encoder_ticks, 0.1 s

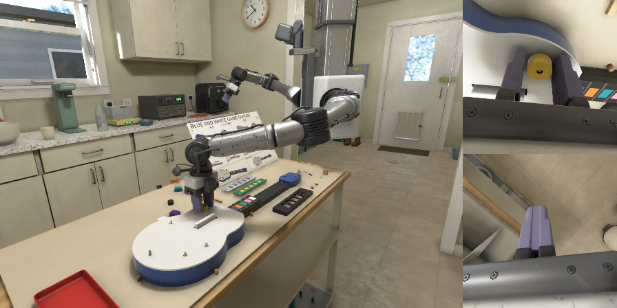R joints 136 72 -116 121 88 -76 -138, 480 -361 337, 52 2 -85, 10 -99 4, 0. L joints 85 53 -97 64 92 -79 143, 609 486 73, 0 0 -100, -74 -68 0, 34. Torso joints 337. Base. Camera 568 1211 436, -7 -96 -27, -100 8 -3
3590,2862,724,3424,3047,1184,482,0,3011,2651,947,2774,3094,1153,3681,34,337,0,0,2048

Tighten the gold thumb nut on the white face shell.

3590,2862,724,3424,3047,1184,482,0,3010,2652,948,2777,3092,1153,3720,34,337,0,0,2048
